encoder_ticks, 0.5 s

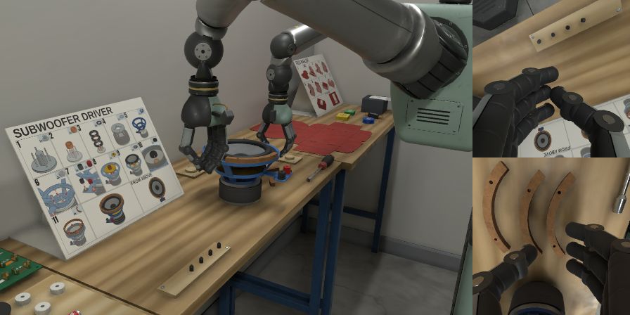R joints 105 36 -119 107 -68 7 -28, 504 -194 948, -1 0 -100, -99 -12 1, 30, tips 0 -24 144, 23 24 147, 0 24 147, -23 23 147. L joints 129 51 -129 118 -74 17 31, 465 298 1055, -1 1 -100, 50 86 1, 0, tips 0 7 144, 23 -2 145, 0 -7 148, -23 -2 145. Torso joints 783. Base. Camera -15 1076 1380, 43 -84 -32, -88 -47 3
3246,2454,697,3260,1273,2125,1727,30,0,-24,144,23,24,147,0,24,147,-23,23,147,3517,2632,581,3391,1207,2246,2396,0,0,7,144,23,-2,145,0,-7,148,-23,-2,145,783,0,0,2048

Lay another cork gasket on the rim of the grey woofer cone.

3190,2457,684,3232,1308,2079,1786,30,0,-24,144,23,23,147,0,23,147,-23,23,147,3518,2632,581,3391,1206,2247,2396,0,0,7,143,23,-3,146,0,-3,146,-23,-2,146,783,0,0,2048
